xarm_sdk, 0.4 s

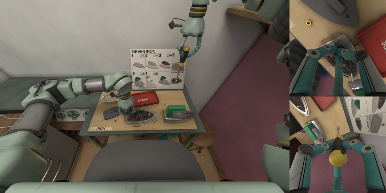R 595 -204 336, 0 0 -100, 61 -79 0, 25, tips 0 -20 144, 18 10 144, -17 10 144. L 427 97 57, 0 0 -100, 100 7 0, 3, tips 0 6 144, 11 -3 145, -11 -2 145. Base. Camera 107 0 559, 67 0 -75, 0 -100 0
right.set_servo_cartesian([594.7, -204.2, 335.9, -180.0, 0.2, 37.7])
right.set_gripper_position(147)
right.move_thumb(0.0, -20.1, 144.5)
right.move_index(18.3, 10.0, 143.9)
right.move_middle(-17.1, 10.0, 144.3)
left.set_servo_cartesian([427.3, 96.8, 57.3, -179.9, 0.2, 94.3])
left.set_gripper_position(18)
left.move_thumb(0.0, 5.7, 143.7)
left.move_index(11.0, -3.3, 145.1)
left.move_middle(-11.0, -2.5, 145.5)
base.move(0.0, 0.0, 0.0)

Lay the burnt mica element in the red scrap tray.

right.set_servo_cartesian([593.9, -204.6, 336.6, -180.0, 0.1, 37.7])
right.set_gripper_position(57)
right.move_thumb(-1.0, 0.9, 133.5)
right.move_index(-19.6, -6.1, 113.8)
right.move_middle(20.7, -5.1, 115.4)
left.set_servo_cartesian([424.9, 96.3, 88.9, -179.7, 0.2, 94.2])
left.set_gripper_position(0)
left.move_thumb(0.0, 0.0, 139.8)
left.move_index(-10.0, 0.7, 133.1)
left.move_middle(12.1, -0.2, 132.2)
base.move(0.0, -0.2, 0.0)
